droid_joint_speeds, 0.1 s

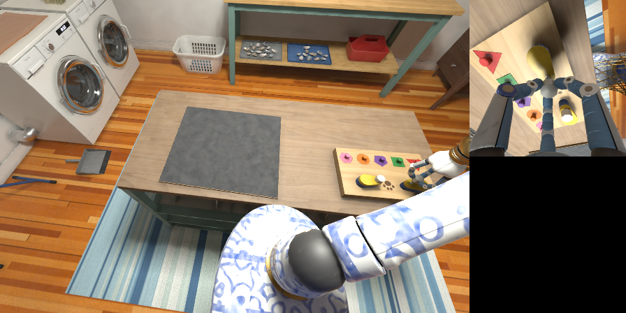R joints 67 53 22 72 -21 59 -169, 397 -472 117, 1 -1 -100, -59 80 -1, 23, tips 0 -17 146, 17 10 145, -18 11 145. Torso joints 544. Base. Camera 8 159 778, 52 6 -85, 12 -99 0

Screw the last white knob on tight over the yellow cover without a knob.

[-0.02, 0.09, -0.02, -0.07, -0.02, -0.03, -0.01, 0.94, 0.000, 0.000, 0.000, 0.000, 0.000, 0.000, 0.000, 0.000, 0.000, 0.000, 0.000, 0.000, 0.00]
